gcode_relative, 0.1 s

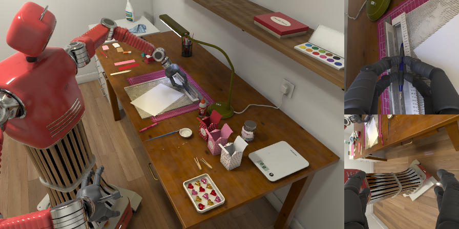R 489 -290 992, -21 71 -67, 55 -49 -68, 126, tips 18 -74 147, 18 74 147, -18 74 147, -18 -74 147. L 436 641 798, 67 -6 -74, -67 -49 -56, 1, tips 18 10 146, 18 -8 146, -18 -12 147, -18 12 147. Camera 874 -664 1712, -28 71 -64, 94 35 -2

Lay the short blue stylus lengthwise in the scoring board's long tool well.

T2 G91 G1 X0.0 Y0.4 Z2.8 A0.0 B0.0 C0.0 S14.0
T2 M100 (ring) 0.0 1.1 -0.3
